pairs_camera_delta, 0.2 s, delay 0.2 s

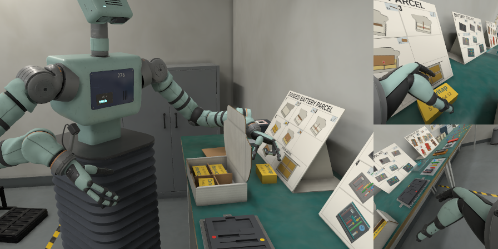R -187 152 761, 77 32 55, 32 56 -77, 81, tips 13 -10 103, 18 89 104, 3 90 105. L 281 118 1070, -17 84 -52, -96 -3 26, 53, tips 12 6 104, 12 -84 105, 6 -37 62. Base. Camera 463, -4 -97 -25

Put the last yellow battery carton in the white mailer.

L: position x=+0 y=+17 z=+4 grip=-5 thumb thumb_x=+0 thumb_y=-4 thumb_z=+0 index index_x=+0 index_y=+5 index_z=+0 middle middle_x=+0 middle_y=+0 middle_z=+0 | base forward=+0 left=+0 turn_left=+0.0
